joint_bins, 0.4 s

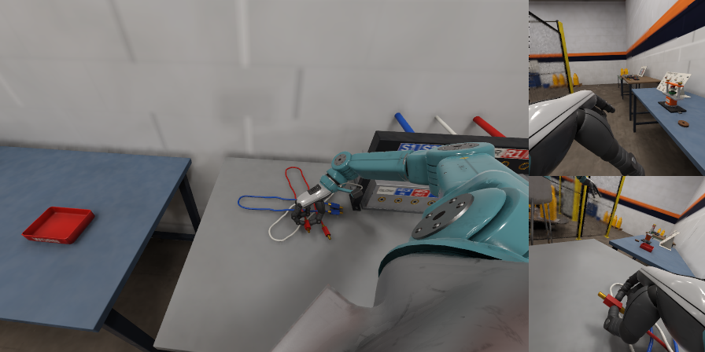R joints 22 73 -49 71 137 -63 -81, 327 -432 863, -24 29 -92, 62 78 8, 5, tips 18 33 107, 18 59 108, 6 45 63. L joints -36 42 38 134 19 -48 86, 394 476 1064, 68 -21 -70, -52 -82 -25, 72, tips 15 12 123, 16 -106 124, 6 -44 74. Torso joints 386. Base. Head -42 42. Camera 105 -56 1449, 55 -50 -67, -67 -74 0

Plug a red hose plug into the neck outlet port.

143 150 141 157 132 118 173 0 128 130 126 128 126 127 128 128 128 128 128 128 128 128 128 128 191 128 128 128 128 128 128 128 128 128 128 128 128 128 128 128
